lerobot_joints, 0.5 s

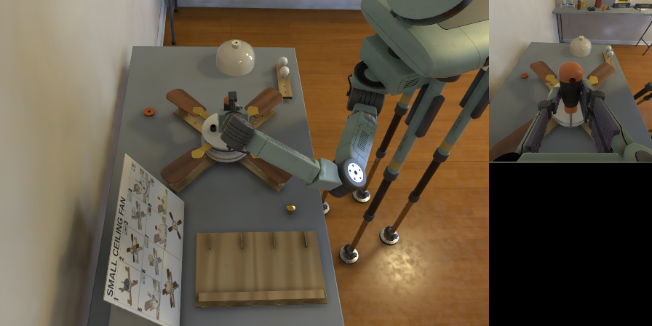R joints -52 88 59 84 41 97 58, 700 -51 1051, -24 -79 -56, -96 29 0, 32. Torso joints 586. Base. Camera 1072 823 2042, -27 -54 -79, -92 39 5
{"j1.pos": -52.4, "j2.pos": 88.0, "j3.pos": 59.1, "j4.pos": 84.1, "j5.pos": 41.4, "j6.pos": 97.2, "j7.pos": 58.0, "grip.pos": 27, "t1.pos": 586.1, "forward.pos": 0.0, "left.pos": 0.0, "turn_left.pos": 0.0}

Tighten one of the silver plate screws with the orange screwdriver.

{"j1.pos": -52.5, "j2.pos": 78.4, "j3.pos": 57.0, "j4.pos": 84.5, "j5.pos": 35.4, "j6.pos": 92.9, "j7.pos": 58.6, "grip.pos": 24, "t1.pos": 586.2, "forward.pos": 0.0, "left.pos": 0.0, "turn_left.pos": 0.0}
